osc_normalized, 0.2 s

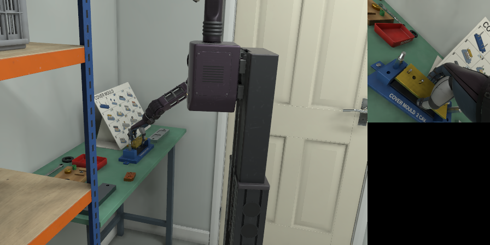R 360 -407 67, 0 1 -100, 97 -25 0, 45, tips 13 11 105, 18 68 105, 3 68 105, -10 68 102, -23 64 92. Base. Camera 122 1183 663, 1 -96 -30, -100 -2 4

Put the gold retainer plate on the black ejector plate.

[-0.002, 0.001, -0.041, 0.000, 0.000, 0.000, 0.25, 0.000, 0.000, 0.000, 0.000, 0.000, 0.000, 0.000, 0.000, 0.000, 0.000, 0.000, 0.000, 0.000, 0.000, 0.000, 0.000, 0.000, 0.000]
